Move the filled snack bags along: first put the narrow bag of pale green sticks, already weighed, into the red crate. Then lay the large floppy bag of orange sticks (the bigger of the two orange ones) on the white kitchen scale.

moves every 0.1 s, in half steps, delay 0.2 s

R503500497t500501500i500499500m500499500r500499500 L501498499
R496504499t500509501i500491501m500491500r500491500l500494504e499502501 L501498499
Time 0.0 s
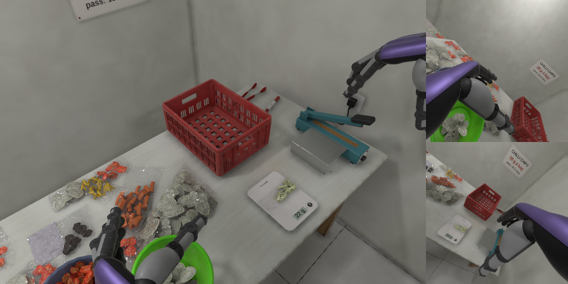C546 R610623405500600500437500577168t526482716i537682718m507683719r478684713l451681680e717633391 L458639329518528594598489485168t526518716i537318718m507317719r478316713l451319680e472706175

R484514499500500503500t500512501i500485501m500488500r500488500l500491505e513492498
R473530503500498506500t500515501i500487500m500488500r500488500l500494503e531486490
R465542503500498508500t500513500i500489500m500488500r500488500l501496502e543484485
R462552503502498513500t500512500i500488500m500488500r500488500l501491504e549484480
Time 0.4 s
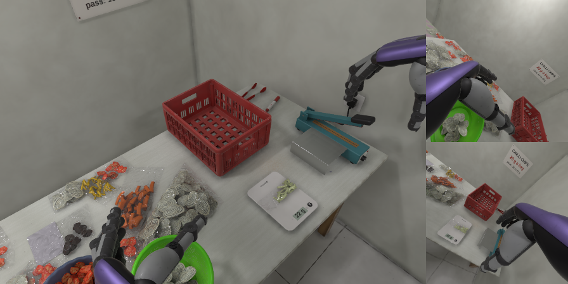C546 R606626405500600500436500577147t526495718i537667720m507671719r478671713l451673684e721630390 L458639329518529594598489485168t526518716i537318718m507317719r478316713l451319680e472707175

R503496500501500501500t500512500i500488500m500488500r500488500l500488505
Rt500513500i500489500m500488500r500488500l500489504
Rt500504500i500495500m500489500r500489500l500489502
Rt500503500i500496500m500495500r500495500l500495501
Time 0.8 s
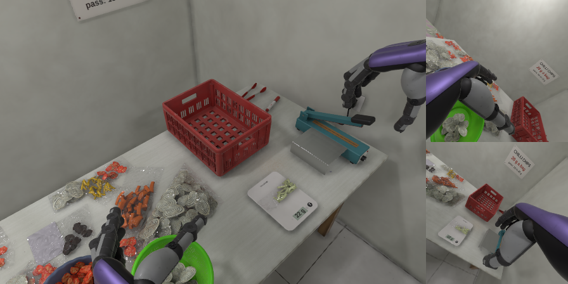C546 R605629405500600500436500576112t526514718i537650719m507653719r478653713l452656691e723629390 L458639329518529594598489485168t526519716i537318718m507317719r478316713l451319680e472706175

Rt499500500i500499500m500501500r500497500l500498500
R503498497500500500500t500503500i500498500m500501500r500499500
Rt500503500i500498500l500499500e469524507
Rt500503500m500499500e459534509
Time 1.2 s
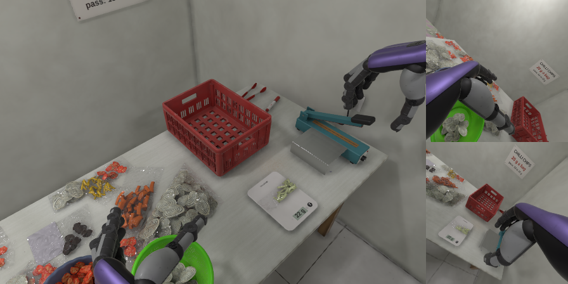C546 R605629405500600500436500576108t526515718i537648719m507651719r478649713l452652691e723629390 L458638329518528594598489485168t526519716i537318718m507317719r478316713l451319680e472706175

Rt500503500i500498500m500498500e458536507
Rm500498500
Rt500502500m500498500
Rt500502500m500498500
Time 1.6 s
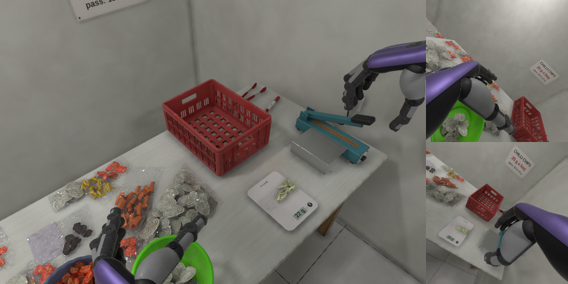C546 R605629405499600499436500576103t526518718i537646719m507649719r478649713l452652691e719634390 L458638329518528594598489485168t526519716i537318718m507317719r478316713l451319680e472706175

Rm500498500
Rt500497500i500502500m500499500
R501500499t500497500
R499502499m500501500
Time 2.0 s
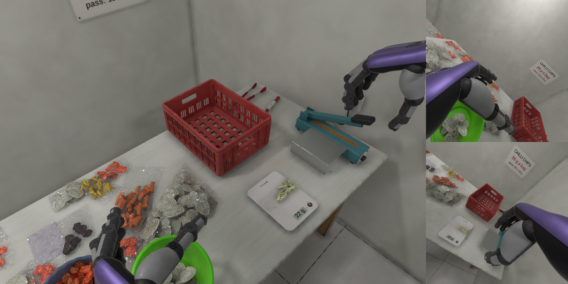C546 R605629405500600499436500576103t526518718i537647719m507647719r478649713l452652691e718634390 L458639329518529594598489485168t526519716i537318718m507317719r478316713l451319680e472706175

R492508500500500503500
R486512501499498504500
R482518502499498504500
R476522505499498507500
R472526507500498508500
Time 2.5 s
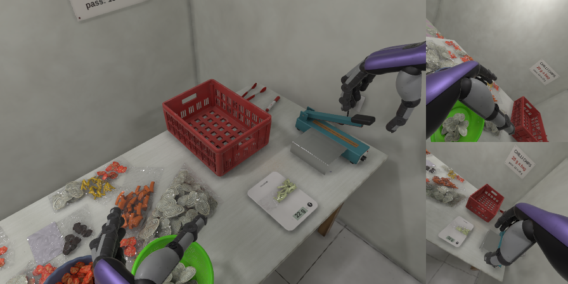C546 R602631406498600499435500576105t526517718i537648719m507648719r478649713l452652691e718636390 L458639329518529594598489485168t526519716i537318718m507317719r478316713l451319680e472706175

R469530507500498508500
R465536509500498511500e481548488
R462542509500498511500
R461546507500498511500
